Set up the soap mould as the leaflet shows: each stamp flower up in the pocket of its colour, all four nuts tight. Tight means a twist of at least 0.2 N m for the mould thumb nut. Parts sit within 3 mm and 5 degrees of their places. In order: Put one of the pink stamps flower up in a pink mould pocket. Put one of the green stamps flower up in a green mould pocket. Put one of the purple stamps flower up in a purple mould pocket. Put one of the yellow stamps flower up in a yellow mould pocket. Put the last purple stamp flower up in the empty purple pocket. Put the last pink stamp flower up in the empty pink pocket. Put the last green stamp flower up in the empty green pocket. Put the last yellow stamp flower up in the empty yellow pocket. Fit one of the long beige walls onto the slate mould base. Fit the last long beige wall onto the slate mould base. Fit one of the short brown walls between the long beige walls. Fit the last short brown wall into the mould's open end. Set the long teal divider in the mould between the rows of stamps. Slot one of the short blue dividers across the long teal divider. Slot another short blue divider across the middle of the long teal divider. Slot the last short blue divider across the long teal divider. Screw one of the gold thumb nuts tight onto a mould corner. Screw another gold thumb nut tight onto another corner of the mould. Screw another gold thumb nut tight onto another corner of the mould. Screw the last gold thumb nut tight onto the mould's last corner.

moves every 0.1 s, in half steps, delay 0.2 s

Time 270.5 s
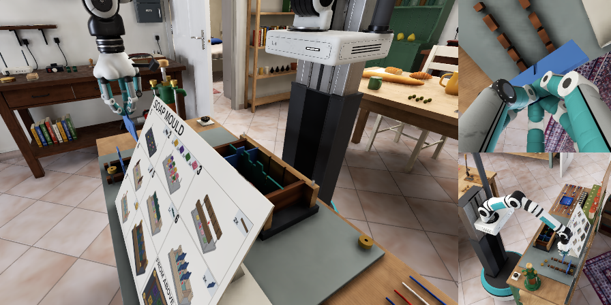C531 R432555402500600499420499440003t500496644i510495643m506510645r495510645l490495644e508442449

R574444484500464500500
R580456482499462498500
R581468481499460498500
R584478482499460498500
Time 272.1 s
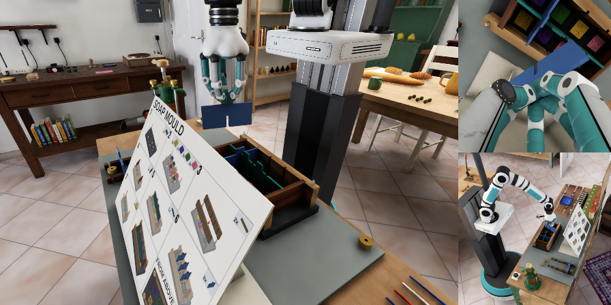C531 R503548384501600497526497404002t500496644i510495643m506510644r494510645l490495644e545416448

R554566489498470501500
R539570494498478501500t500524481m481466464r517465465
R522558499497488499500
R509542500
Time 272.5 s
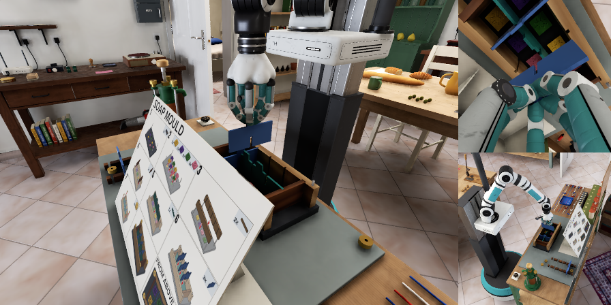C531 R515564381502600497549496413002t500496644i510495643m506510644r494510645l490495644e545421440

R503520503
hold
hold
hold
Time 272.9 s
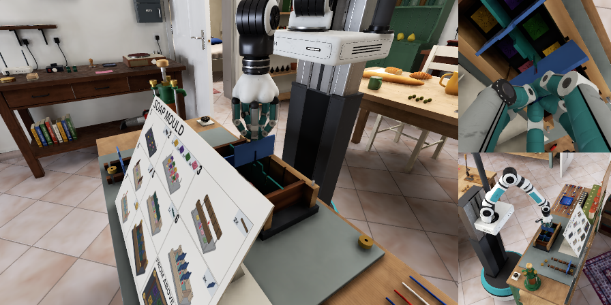C531 R516568381502600496549495413002t500496644i510495643m506510644r494510645l490495644e544423436

R496502502501500502500
R495508502
R497508503501502502500
R499506503
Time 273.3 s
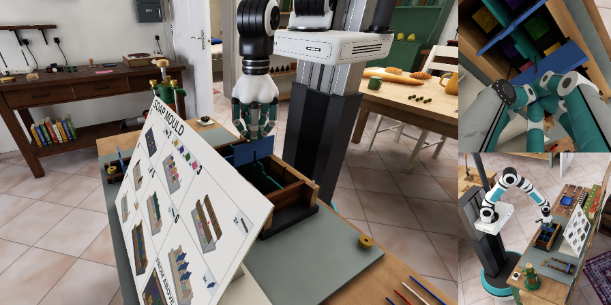C531 R515569381502600497549496413002t500496644i510495643m506510644r494510645l490495644e543424436

R501506502
R502506504
R502508504m482466464r516465465
R501508502
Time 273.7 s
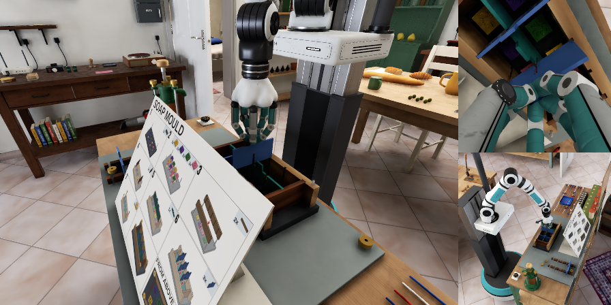C531 R515571381501600497548497413002t500496644i510495643m506510644r494510645l490495644e543425435

R501504502
hold
hold
hold
